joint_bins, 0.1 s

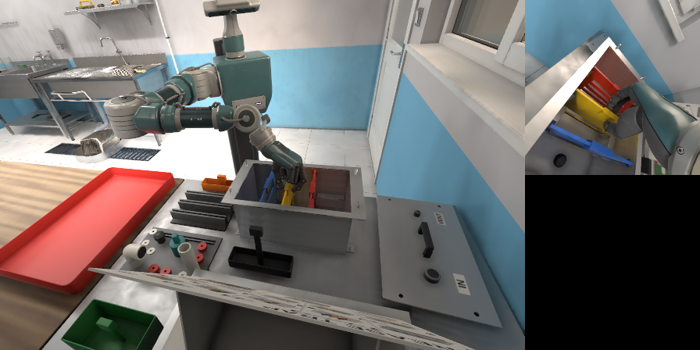R joints 93 37 -95 111 70 -53 19, 525 27 151, 15 -9 -98, 51 86 0, 22, tips 15 28 124, 24 66 126, 7 65 126, -10 41 61, -22 39 55. Torso joints 653. Base. Camera 1045 -152 587, -80 16 -58, 26 96 -9

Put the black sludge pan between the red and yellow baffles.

131 128 130 128 132 125 126 59 128 128 128 128 128 128 128 128 128 128 128 128 128 128 128 128 128 128 128
